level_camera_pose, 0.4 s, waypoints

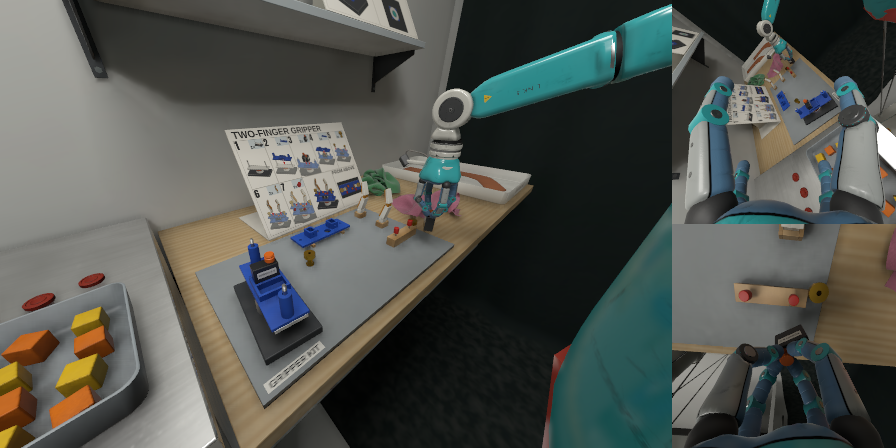R 225 221 479, 0 100 -1, 100 0 3, 9, tips 0 -10 122, 14 0 123, 0 13 123, -9 0 122. L -298 -84 101, 66 46 60, 67 0 -74, 126, tips 0 73 123, 73 0 123, 0 -73 123, -73 0 123. Base. Head -42 28. Camera 1181, 0 47 88, 100 0 0
R556555370500600499600500503009t500500500i500500500m500500500r500500500 L425479275566546560567500426126t500500500i500500500m500500500r500500500 B500500500 E500500

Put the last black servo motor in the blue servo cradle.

R554540367499600499600501503000t501513493i476502485m502475484r519502487 E500499
